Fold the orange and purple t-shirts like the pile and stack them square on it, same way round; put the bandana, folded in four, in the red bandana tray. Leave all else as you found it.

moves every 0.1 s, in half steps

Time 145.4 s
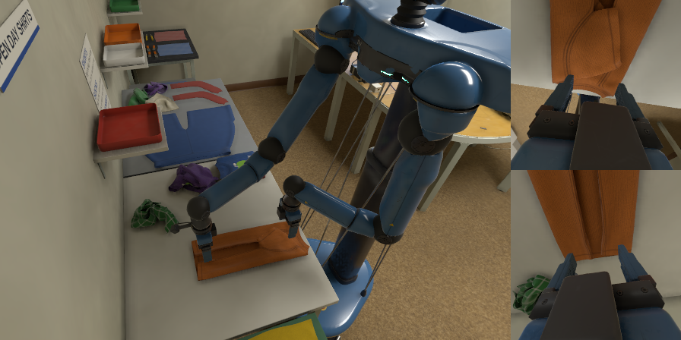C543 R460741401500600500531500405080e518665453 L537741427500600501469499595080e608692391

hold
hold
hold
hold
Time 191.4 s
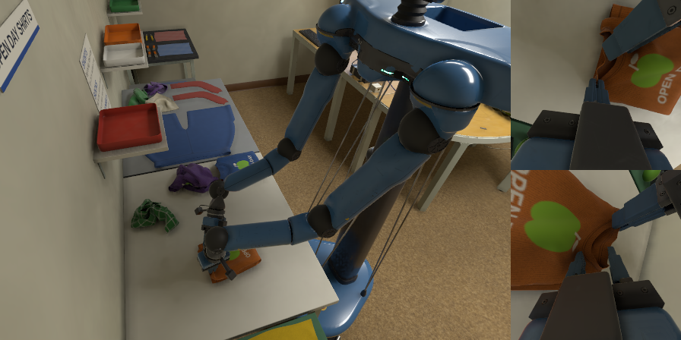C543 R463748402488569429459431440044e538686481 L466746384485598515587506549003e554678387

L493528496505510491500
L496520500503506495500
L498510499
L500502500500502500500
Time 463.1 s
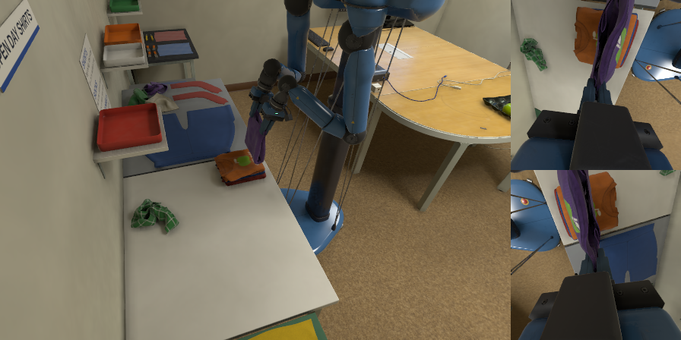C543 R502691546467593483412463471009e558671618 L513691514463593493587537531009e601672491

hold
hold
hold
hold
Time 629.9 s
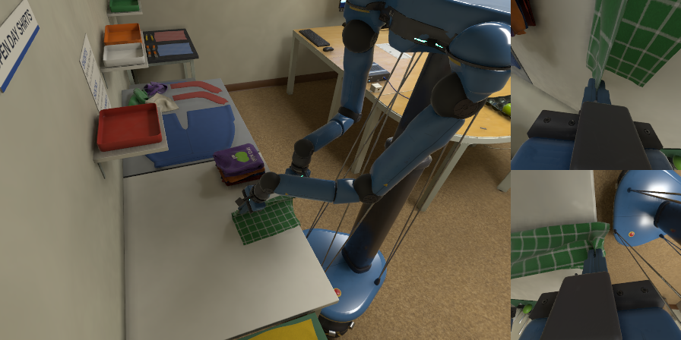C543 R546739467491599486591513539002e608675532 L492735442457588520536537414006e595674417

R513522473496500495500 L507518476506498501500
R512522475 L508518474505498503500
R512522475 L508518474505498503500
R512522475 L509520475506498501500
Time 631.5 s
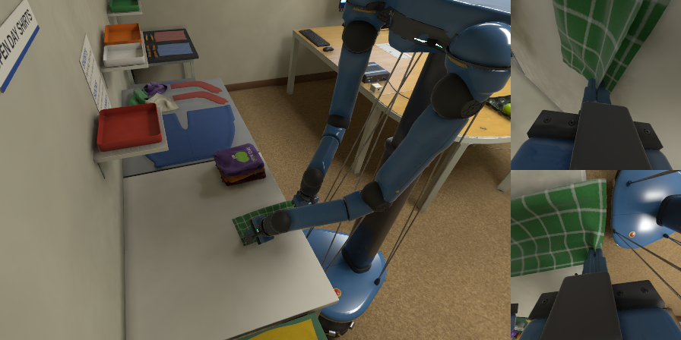C543 R553754448490599498591510540002e594678520 L498752424452581533538553425006e601676410

R506508490510500503500 L502512492502498501500
R504504493
hold
hold
hold
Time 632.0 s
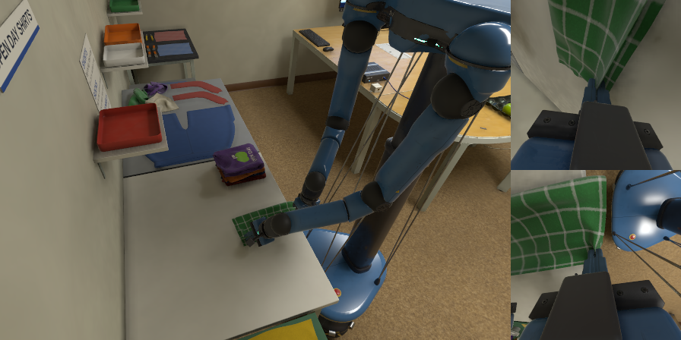C543 R554755447489599501591510540002e592678517 L498753424451581533539554425006e601676410

hold
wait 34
R502500501500500500518 L498500499500500500512
hold
hold
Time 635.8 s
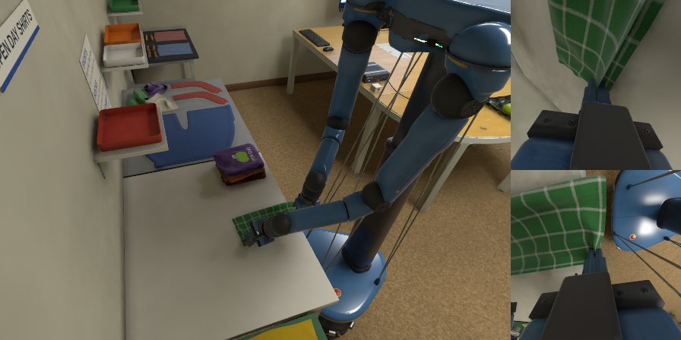C543 R554755447488599501591510540005e592678517 L498753424451581533539554425008e601675410

R502500501501500498500 L500498500
hold
L503500499
hold
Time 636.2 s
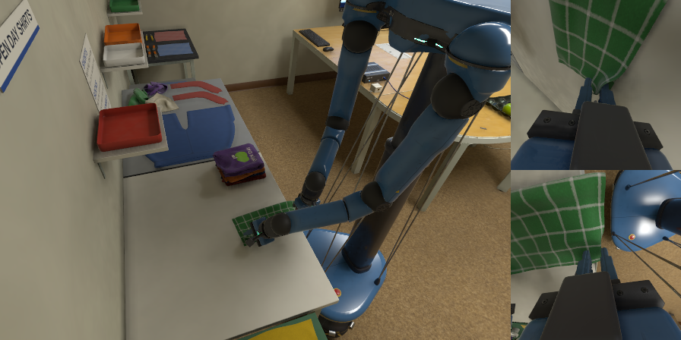C543 R554755447489599501591509540020e592678517 L498753423451581533539554425018e601675410

hold
L500498500
R500498500 L501498498
L501498498
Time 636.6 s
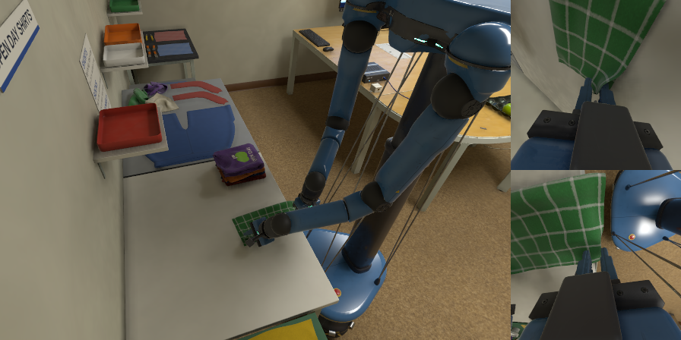C543 R554754447489599501591509540020e592678517 L498753423451581533539554425018e601676410

L501498498
L501498498
R500496500 L503498495
R500492500 L506496490502498501500
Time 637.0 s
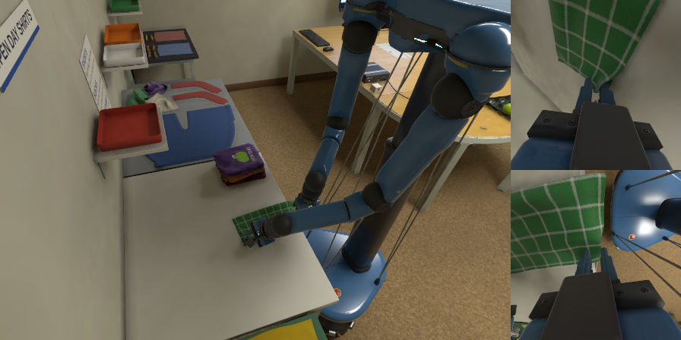C543 R554754447489599501591509540020e592678517 L499752422451581533539554425018e601676410

R501490498 L507496483502494501500
R501486498 L510498478500494500500
R499484497 L512498475500492500500
R501482498 L514496476500492500500
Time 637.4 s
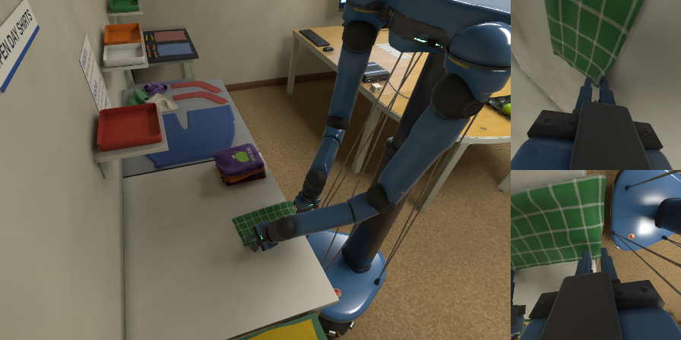C543 R554751447489599501591509540020e592678518 L501752417449580531543555428018e605676409

R500472500499494502500 L516488475501488498500
R496462503497486501500 L522476473504484493500
R494456506497478501500 L528466475506482490500
R493456508496472500500 L531460481506482490500
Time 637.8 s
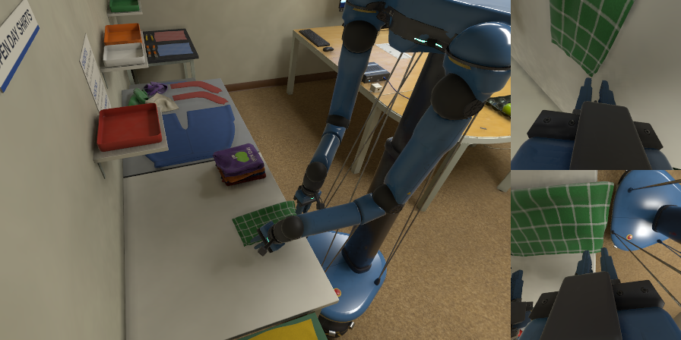C543 R553743447489599498585511551020e593678520 L506746412450582527554554435018e611677410

R492458509495470502500 L529456484504484489500
R491458508495468502500 L529454489504484489500
R490458510497468501500 L530452492505482491500
R487458511496468503500 L530452492504480493500
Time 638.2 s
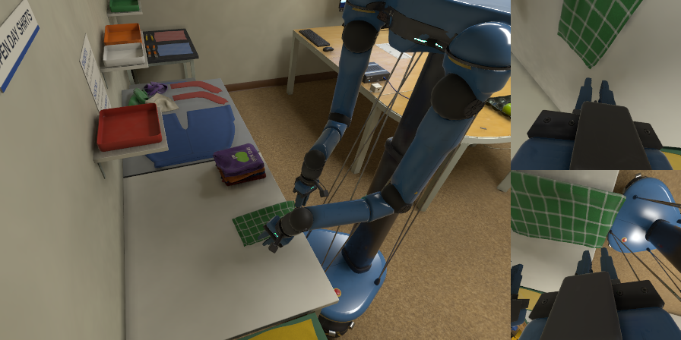C543 R551733449489599491570514570020e596678524 L513735409453585524566552445018e618678411

R488458514498468503500 L533452494504476493500
R485458514499470506500 L537450496503474495500
R481458517498470508500 L538450498499474497500
R480458519500470509500 L538450501498472499500
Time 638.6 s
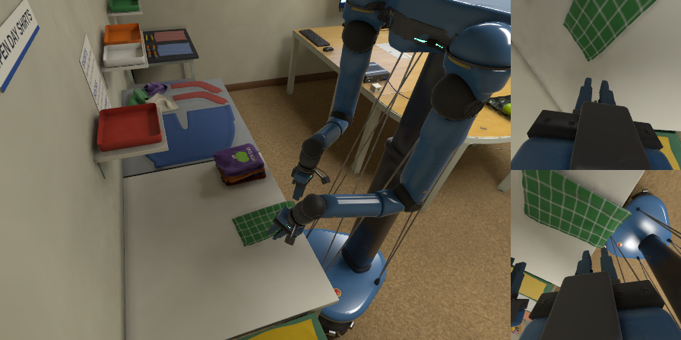C543 R547724453487598487551518584020e598677526 L521724408452586515577550460018e627678412

R478460519500470509500 L540450502499472502500
R475462520500470512500 L539450504499470502500
R477468517500474512500 L534456505498472503500
R480474514500478509500 L528464507498478503500
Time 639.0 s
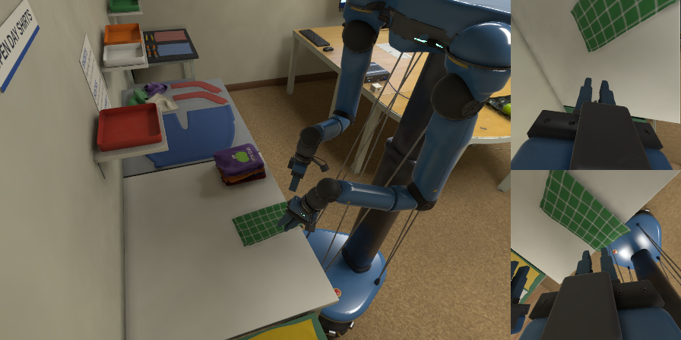C543 R542716457482597483531522593020e601677528 L529714409448585503582552477018e638677413

R487484511501486507500 L519478504499486502500
L506492501
hold
hold
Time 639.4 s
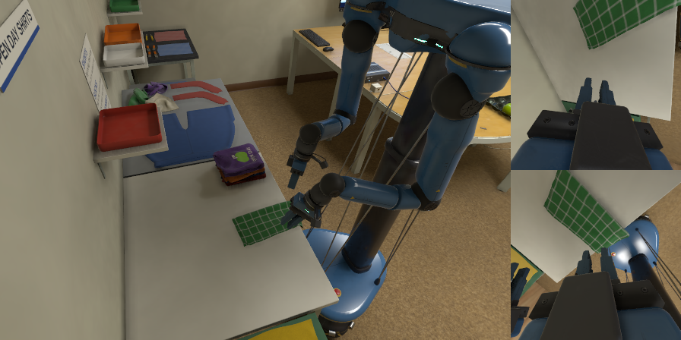C543 R541715458480597483526522594020e602677528 L531712409447585501583552480018e640677413

L500500500
hold
hold
L502500501
L502500501
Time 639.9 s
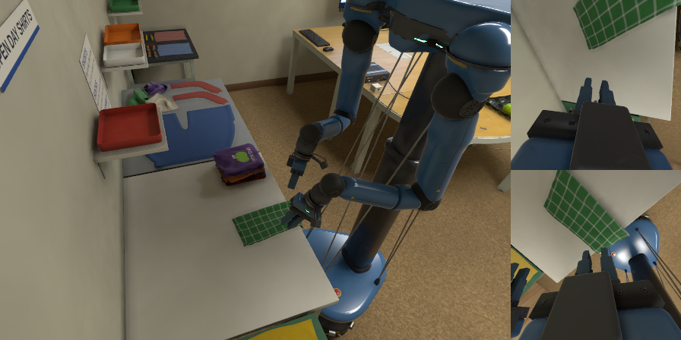C543 R541715458480597483526522594020e602677528 L531712409447585501583552480018e640677413

hold
hold
B499500500
B492497501
B480492502
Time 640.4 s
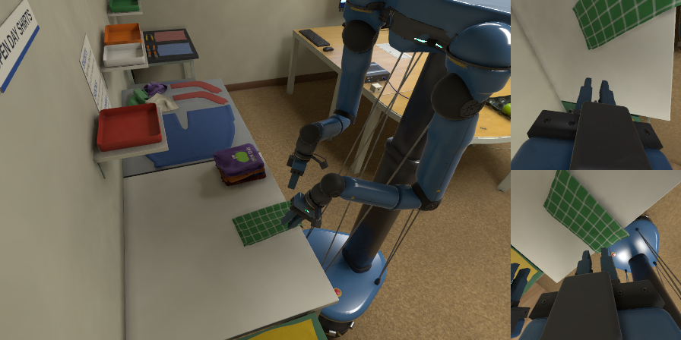C543 R542715458481597483526522594020e603677529 L532713410447585501583552480018e642677413

B467486503
B458482503
B453480503
B454480503
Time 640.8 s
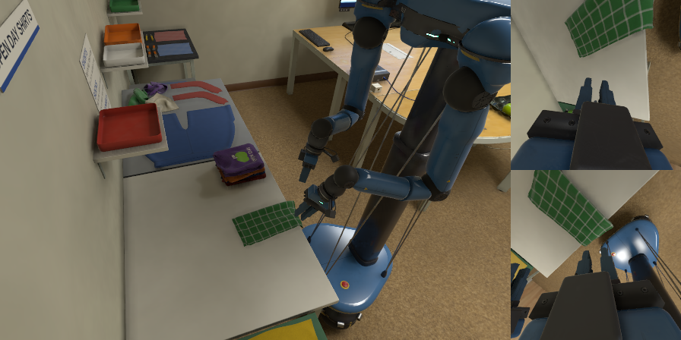C543 R556715470481597483525522594020e616677540 L546712421447585500583552481018e656677425

B459482504
B468486503
B480492502
B493497501
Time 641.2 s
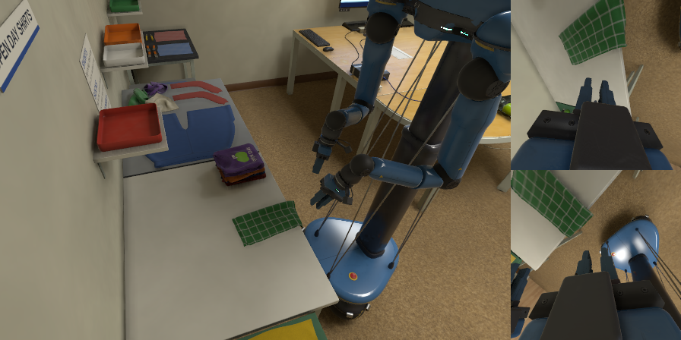C543 R569714481480596482525522594020e628677551 L560712432447585499583552481018e669677436

hold
hold
hold
hold
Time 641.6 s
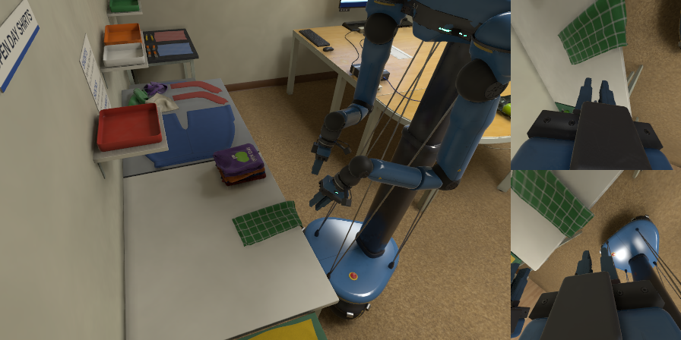C543 R568715479481597483525522594020e627677551 L558713430447585500584552482018e668677436

hold
hold
hold
hold
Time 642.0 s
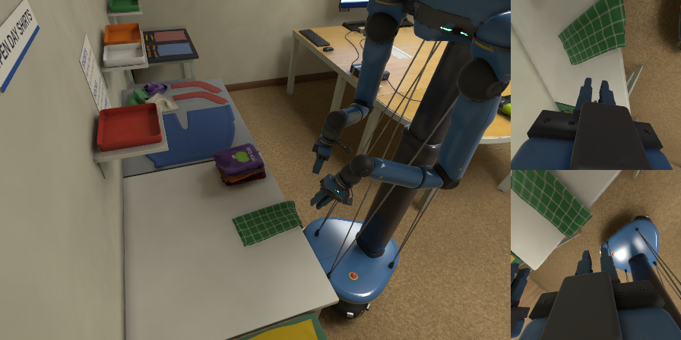C543 R569715480481597482525522594020e628677551 L560712431447585500583552481018e669677436

hold
hold
R502506501e500508500 L502506501e500508500
R502520501e500522500 L502520501e500522500
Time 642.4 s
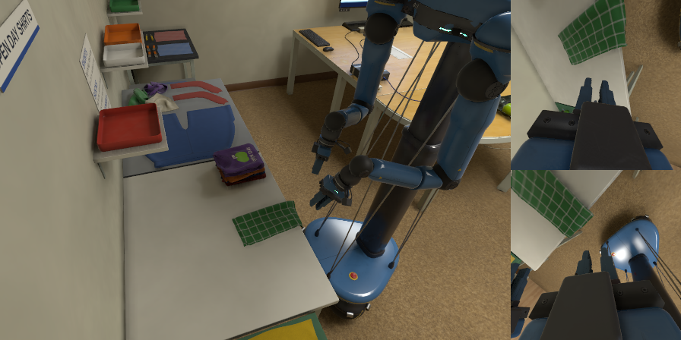C543 R568715480481597483525522594020e628677551 L559713431447585500584552482018e669677436

R502536501e500536500 L502534501e500536500
R500546500e502542501 L500546500e500542500
R498554499e502542501 L498556499e502542501
R498548499e502540501 L498550499e500540500
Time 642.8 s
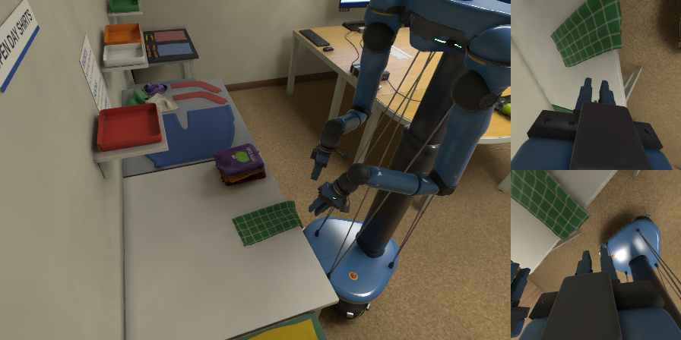C543 R568725480481597483525522594020e628686551 L559723431447585500584552481018e669686436

R500540500e500540500 L500540500e500540500
R502538501e500540500 L502536501e500540500
R502536501e500540500 L502536501e500540500
R500538500e500540500 L500538500e500540500
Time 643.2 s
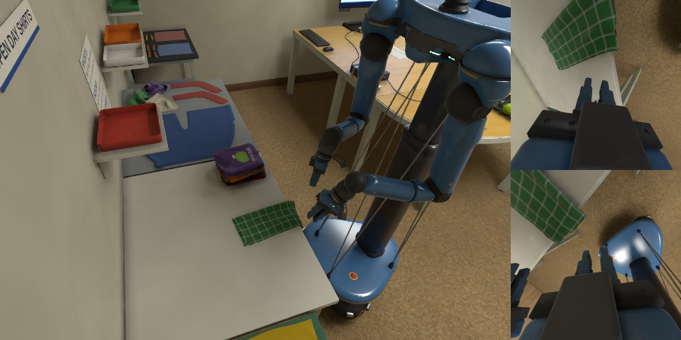C543 R568734480481597483525522594020e628694552 L559732431447585500584552482018e669695436

R498540499e500540500 L498540499e500540500
R498538499e500540500 L498538499e500540500
R500534500e498540499 L500534500e500540500
R500526500e499542497 L502526501e498542499
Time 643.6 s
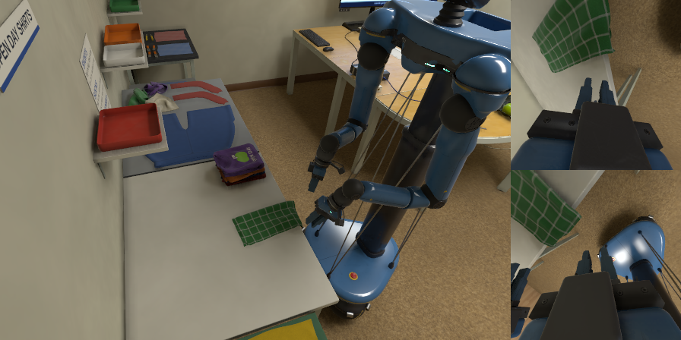C543 R568743480481597483525522594020e628703551 L559740431447585500584552482018e669703436

R500512500 L500512500
L500502500
hold
hold
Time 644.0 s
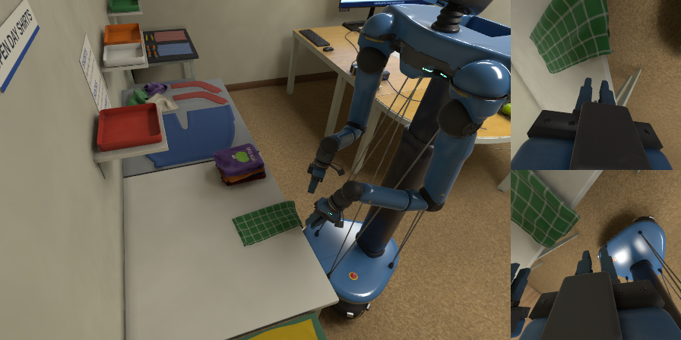C543 R568744480481597483525522594020e628706551 L559742431447585500583552482018e669706436

R502502501
R502502501500500500530 L500500500500500500538
R500502500499496502500
R498502499499490506500 L501500503501498503500
